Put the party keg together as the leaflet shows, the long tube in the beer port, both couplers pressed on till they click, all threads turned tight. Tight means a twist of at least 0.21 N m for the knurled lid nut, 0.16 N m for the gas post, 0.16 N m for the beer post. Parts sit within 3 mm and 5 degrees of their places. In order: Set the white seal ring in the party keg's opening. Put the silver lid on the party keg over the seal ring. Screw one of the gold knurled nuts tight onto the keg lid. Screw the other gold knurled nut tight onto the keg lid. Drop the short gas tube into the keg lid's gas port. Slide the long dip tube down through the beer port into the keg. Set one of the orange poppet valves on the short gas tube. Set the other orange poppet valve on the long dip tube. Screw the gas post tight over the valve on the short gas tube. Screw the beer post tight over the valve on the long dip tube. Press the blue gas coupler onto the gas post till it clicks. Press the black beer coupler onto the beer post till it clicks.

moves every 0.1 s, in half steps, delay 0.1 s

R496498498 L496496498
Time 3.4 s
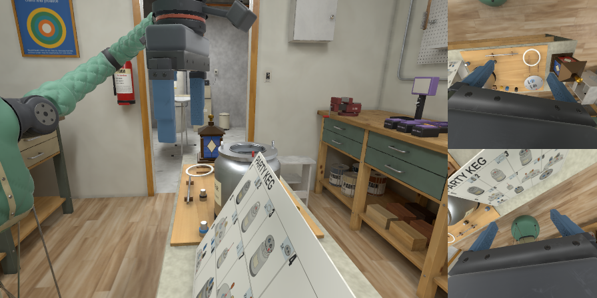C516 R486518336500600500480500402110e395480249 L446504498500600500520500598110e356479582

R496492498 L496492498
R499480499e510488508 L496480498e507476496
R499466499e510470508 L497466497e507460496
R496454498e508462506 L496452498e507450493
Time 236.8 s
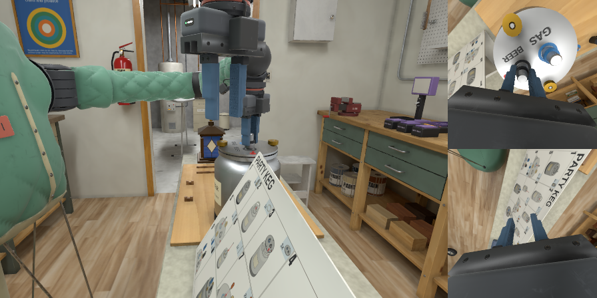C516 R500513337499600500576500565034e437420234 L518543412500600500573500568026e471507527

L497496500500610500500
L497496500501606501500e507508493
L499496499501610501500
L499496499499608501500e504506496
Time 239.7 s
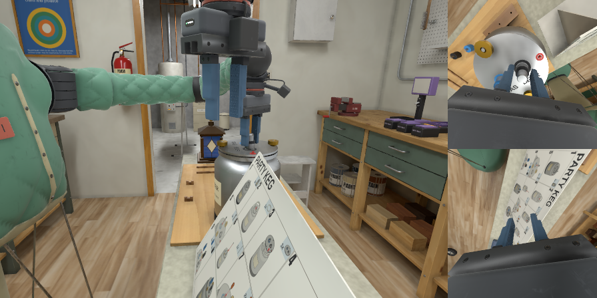C516 R500513337499600500576500565034e437420234 L518543412500600500439500421034e471511526

L499498499500394500500e503494497
L499498499501392499500
L497496500501396499500
L496498498500396500500
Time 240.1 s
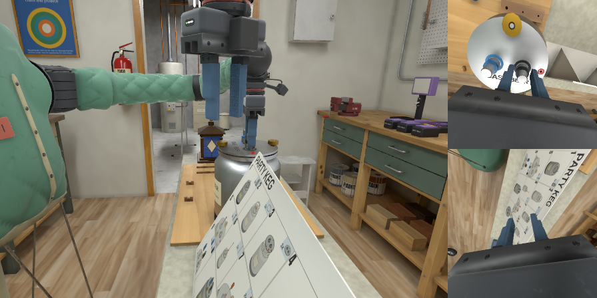C516 R500513337499600500576500565034e437420234 L518543411500600500516500401034e471509526

L499496499500394500500e504496496
L499496499501396499500
L497496500501392499500
L497496500500396500500
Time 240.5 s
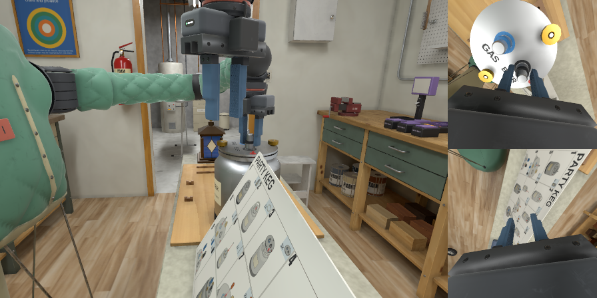C516 R501513337499600500576500565034e436421234 L518543411500600500583500444034e471508527

L497498500500414500500e504498496
L499498499500434500466
L499496499500462500500
hold
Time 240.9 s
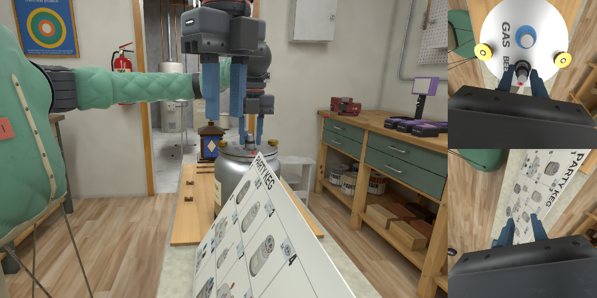C516 R500513337499600500576500565034e437421234 L518543412500600500600500500034e471508527

hold
L499496499500504500500
L499496499500524500500
L499496499500548500500
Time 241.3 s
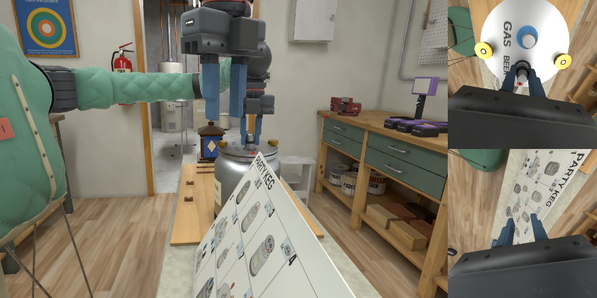C516 R500513337499600500576500565034e437421234 L518543412500600500600500498026e471508527

L499498499500572500500
L499498499500590500500e504504496
L499498499500598500500
L499498499500600500500
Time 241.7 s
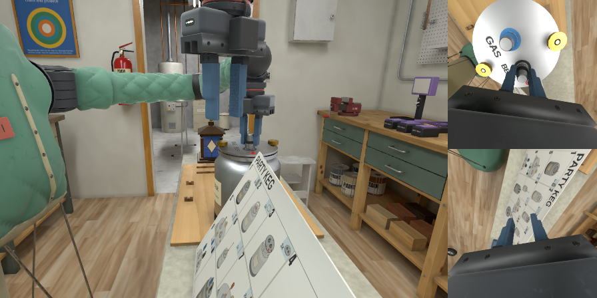C516 R500513337499600500576500565034e437421234 L518543412500600500583500444026e471508527

L499498499500600500500
L497498497500598500500e504504496
L496498498500598500500
L497498500499602501500
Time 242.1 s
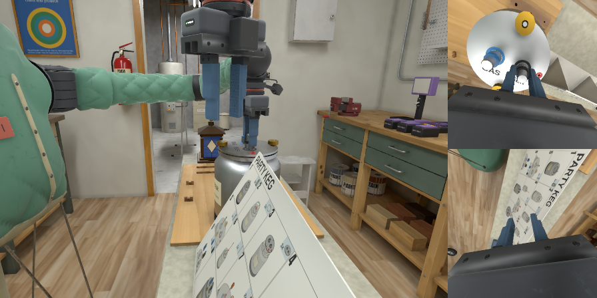C516 R501513337499600500576500565034e437420234 L518543412500600500520500402026e471509526

L497498500499600501500
L497498497500596500500e506510495
L496498498500584500500
L496496498500564500500
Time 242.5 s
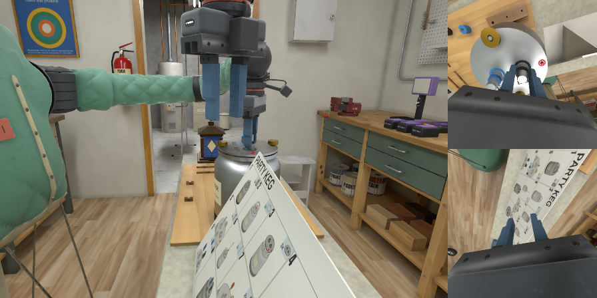C516 R500514337499600500576500565034e436421234 L518543412500600500450500413026e471511526

L499496499500534500500
L499496499500512500500
hold
hold
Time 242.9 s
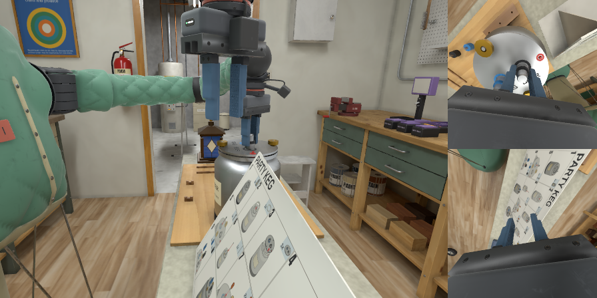C516 R500513337499600500576500565034e436421234 L518543412500600500433500426026e471512526

L499496499500502500510
L499496499500502500508
hold
hold
hold
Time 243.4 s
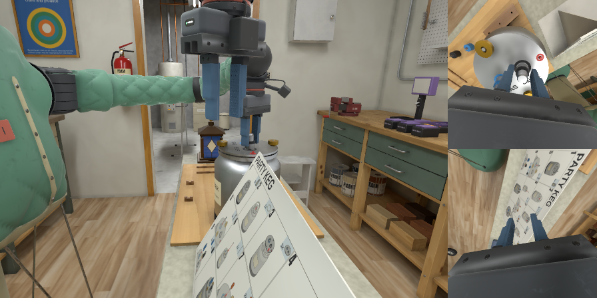C516 R501513337499600500576500565034e436421234 L518543411500600500433500426034e471511526

hold
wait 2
L496488498
L496474498
L499456499
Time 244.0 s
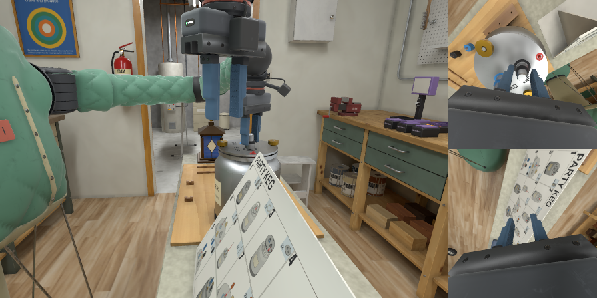C516 R501513337499600500576500565034e436421234 L518541411500600500433500426034e471511526

L500446500
L504454510500498500500
L511466525500496500500
L522482545500492500500
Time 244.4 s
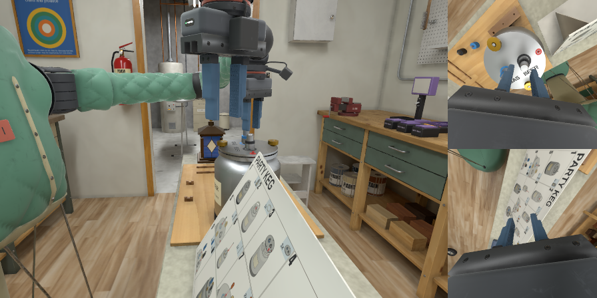C516 R500513337499600500576500565034e436421234 L519532413500600500433500425034e472507526

L531494564500486500497e473502527
L541504581500484500500e464502535
L548514592500482500500
L545534589501480499500
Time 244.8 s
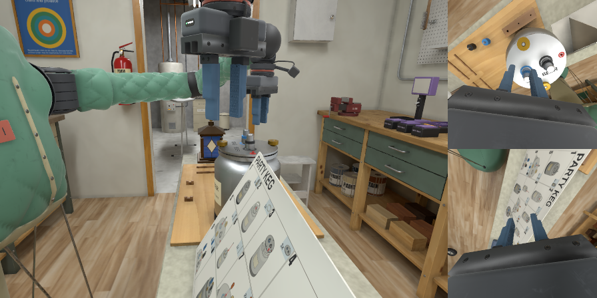C516 R500513337499600500576500565034e436422234 L527532428499600500441499419031e465506532

L541556581501478499500
L536570570501480499500
L532582560501480499497
L527590554501480499500e481534512
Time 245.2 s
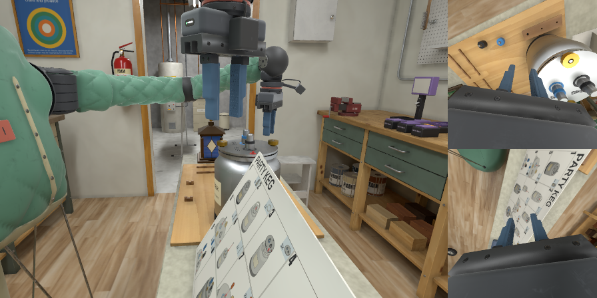C516 R500513337499600500576500565034e436422234 L537545446499600500455500411028e457512540

Re514504506 L526590549500480497500e482530510
L524590548499482499500e485534508
L523590547500482500500e491538502
L523580544501482499500e496526501
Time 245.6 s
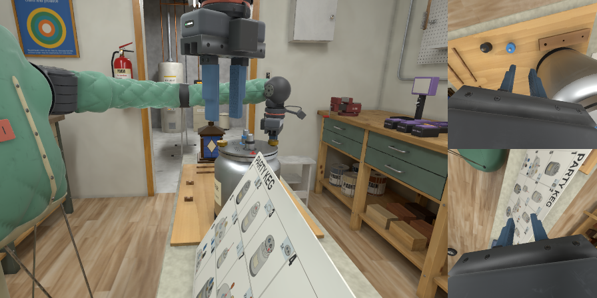C516 R500513337499600500576500565034e436422234 L543566457499600499469499405028e451519543

L518574538501486499500
L511556525501492499500
L506544513500494497500
L501532504
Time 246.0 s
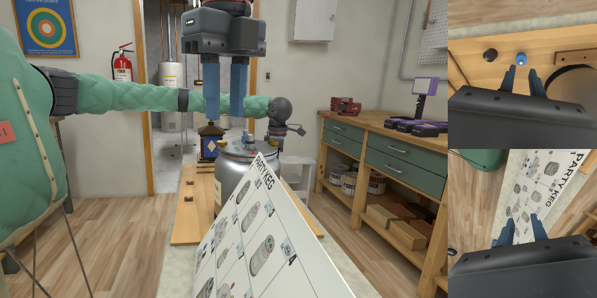C516 R501513337499600500576500565034e436422234 L547582465500600500478500403028e449524545

L499518499500500500500
L497504497
hold
hold
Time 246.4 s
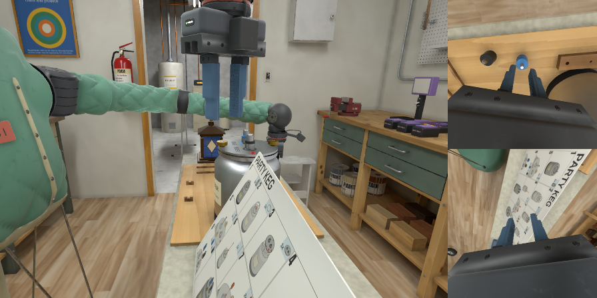C516 R501513337499600500576500565034e436422234 L547586465500600500478500402028e448526545

Re518492508 L496506498e509498492
L496516498
L496526498
L496532498
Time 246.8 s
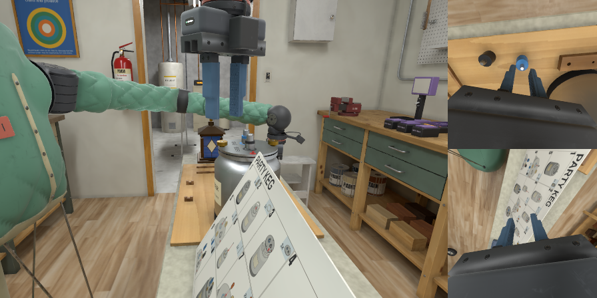C516 R500513337499600500576500565034e437420234 L547589465500600500478500402028e448525544

L499522499
L499512499
hold
L497498497
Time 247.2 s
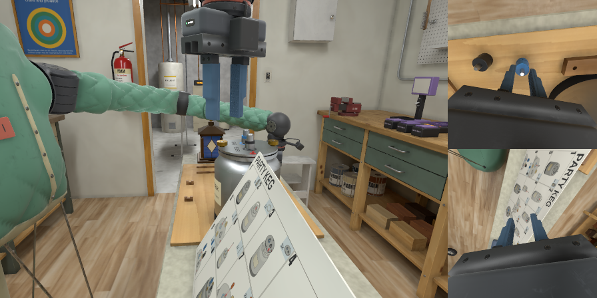C516 R501513337499600500576500565034e437420234 L547594465500600500478500402028e448528544

hold
L499498499
hold
hold
L499496499500500500472
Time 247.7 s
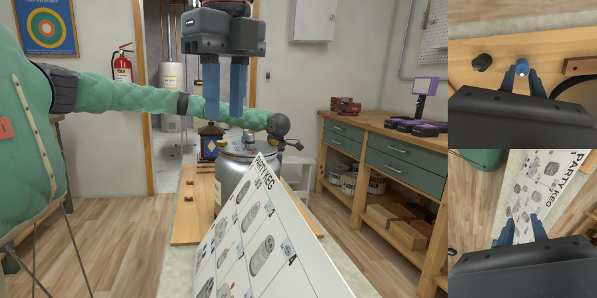C516 R501513337499600500576500565034e437420234 L547595465500600500478500402028e448528544

hold
hold
hold
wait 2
L497484497
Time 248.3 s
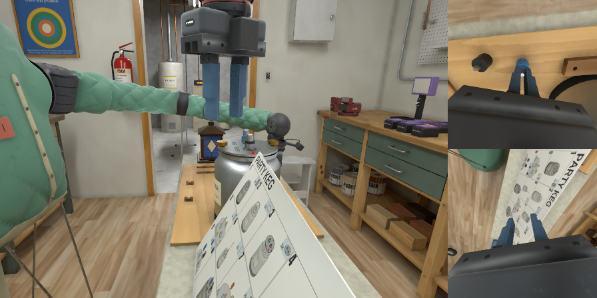C516 R500513337499600500576500565034e437420234 L547595465500600500478500402009e448528544

L496468496
L492444491
L487422482
L480400475e516468494
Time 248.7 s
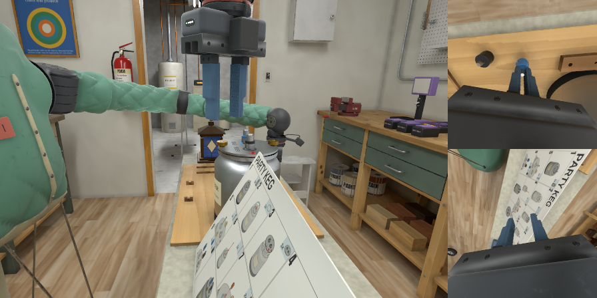C516 R501513337499600500576500565034e437420234 L546588464500600500478500402009e448526545

L476388470e516464494
L475386466e519466491
L475384466
L475386466
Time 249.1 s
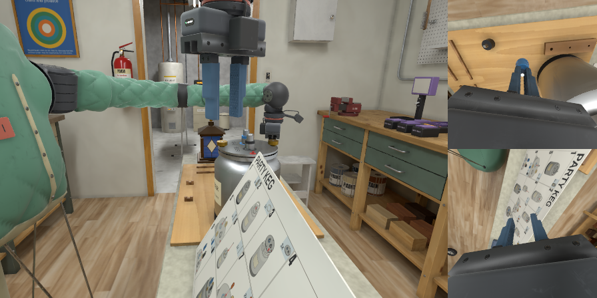C516 R500513337499600500576500565034e436421234 L542565458500600500478500402009e449518545

L475384466
L473386465
L469390463e528462483
Re515498508 L463394453e529458479
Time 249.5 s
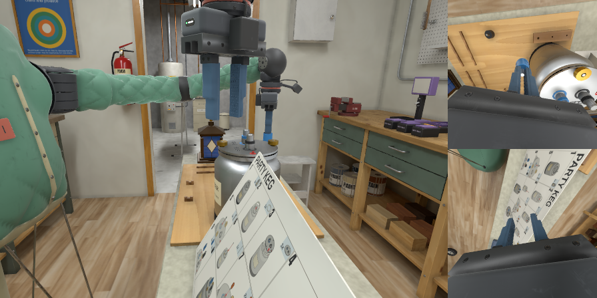C516 R501513337499600500576500565034e436421234 L536541451500600500478500402009e452511543

L458408444e533458473
L452438438e527452476
L448462434e522460480
L450480435e527480476
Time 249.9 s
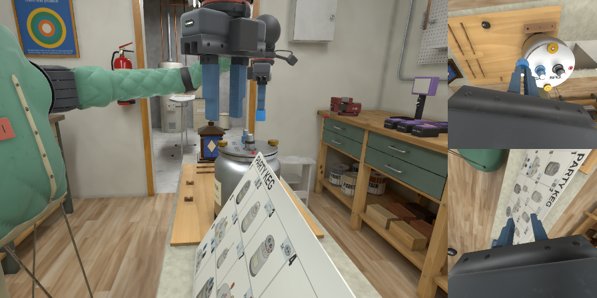C516 R500513337499600500576500565034e437421234 L527522440500600500478500402009e457500539

L455496441e527498479
L467506457
L479514471
L487518485
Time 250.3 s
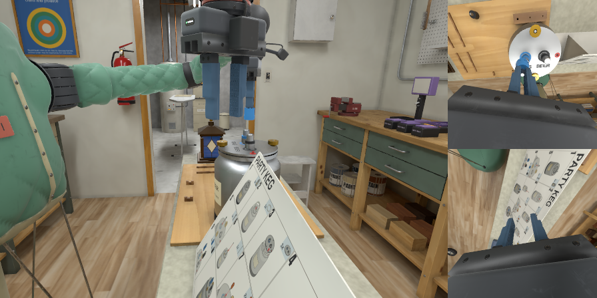C516 R501513337499600500576500565034e437420234 L518520428500600500478500402009e460497536

L495514494
L496508498
hold
hold
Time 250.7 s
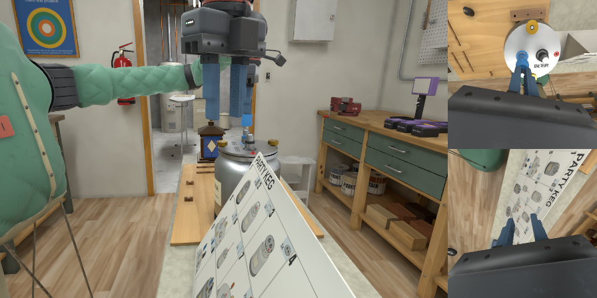C516 R501513337499600500576500565034e437420234 L516524426500600500478500402009e461498536

L499496499
hold
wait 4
L497502497
L497506497
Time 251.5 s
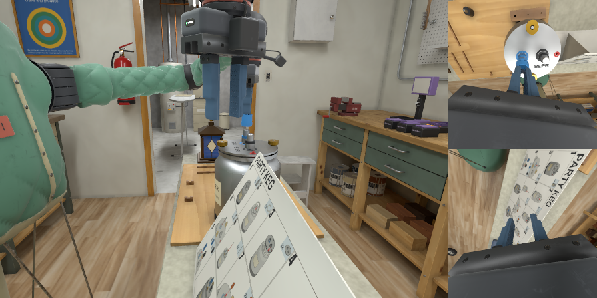C516 R500513337499600500576500565034e437420234 L516524426500600500478500402009e461498536

L499508499
L499506499
L497506497
L497508497
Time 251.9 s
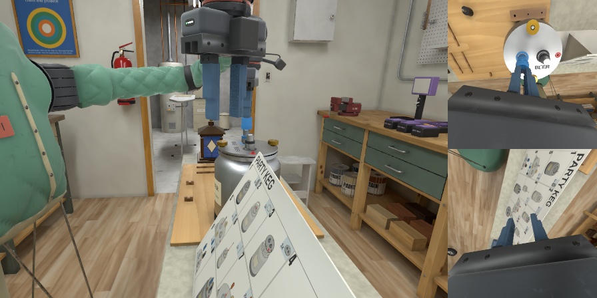C516 R501513337499600500576500565034e437420234 L516527426500600500478500402009e461500536

L499514499
L497520500
L496522498
L497522497
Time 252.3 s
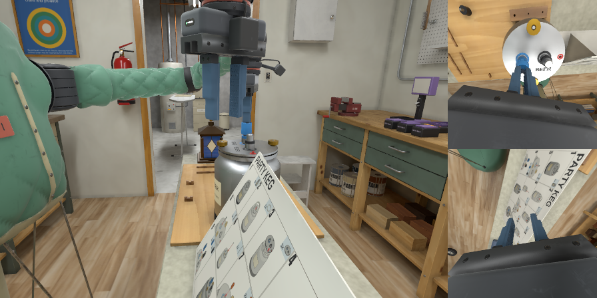C516 R500513337499600500576500565034e437420234 L516531426500600500478500402009e460501536

L497518497
L497520497
L497522497
hold
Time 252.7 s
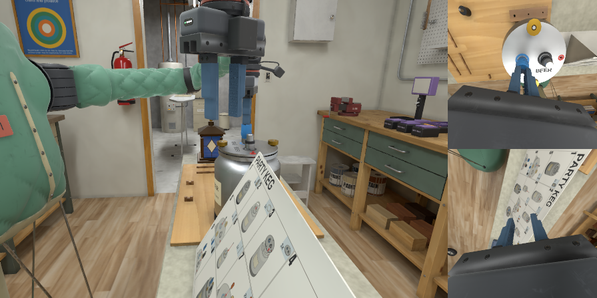C516 R500513337500600500576500565034e437420234 L516532426501600500478500402009e460502537

hold
hold
L497508497e503498497
L497498497e504496496
L497494497
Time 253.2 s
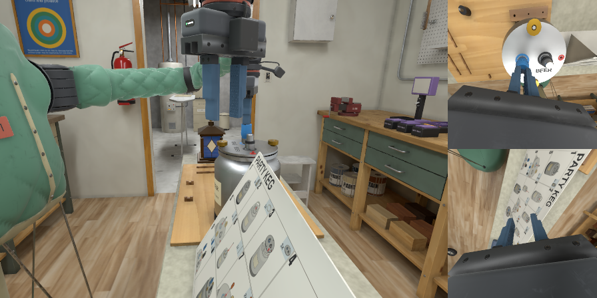C516 R501514337499600500576500565034e437420234 L516532426500600500478500402009e460501536

L497492497
L497490497
hold
hold
L497494497
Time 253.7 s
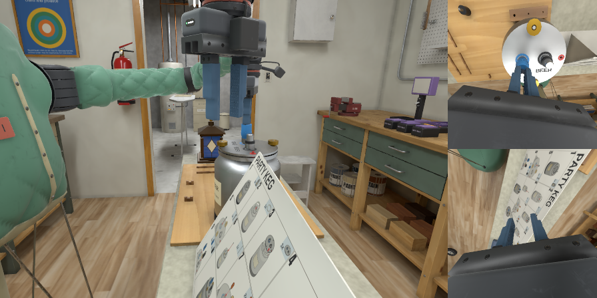C516 R501513337499600500576500565034e437420234 L516532426500600500478500402009e460501537

L497496497
hold
hold
L497496497500500500512
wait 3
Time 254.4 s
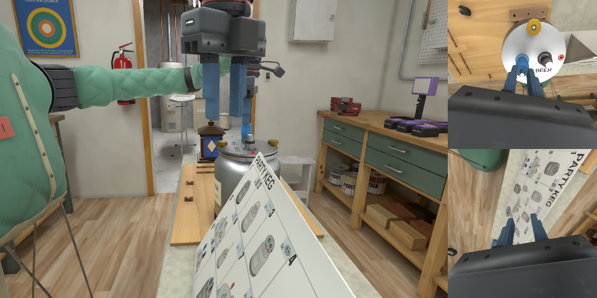C516 R500513337499600500576500565034e437420234 L516531426500600500478500402021e460501536

hold
hold
L499486499
L499474499
L499462501
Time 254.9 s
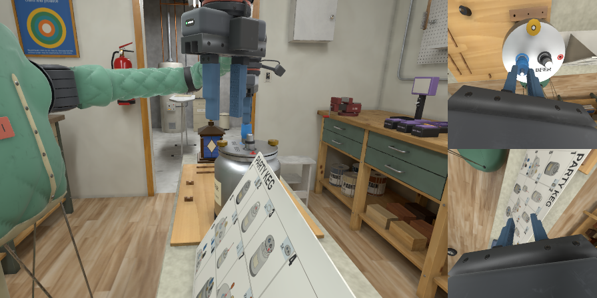C516 R501513337499600500576500565034e437420234 L517530426500600500478500402021e460501536

L502458509
L511468525
L520484544
L531500561e478504517
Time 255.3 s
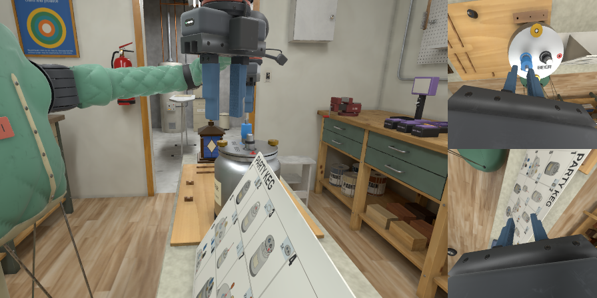C516 R500513337499600500576500565034e437420234 L519523431500600500478500402021e459499537

L537514574
L543536580
L540556577500500500503
L536574573
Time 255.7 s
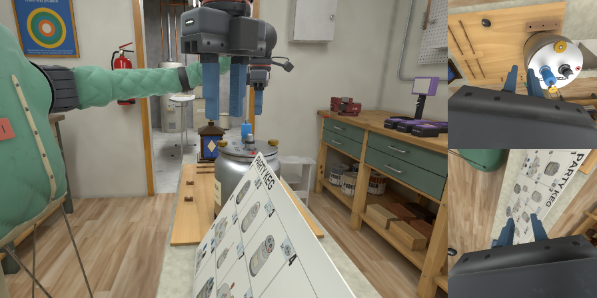C516 R500513337499600500576500565034e436421234 L528529447500600499478499402021e452501543

L533580567e478532517
L532584563e482526513
L532584563
L532586563
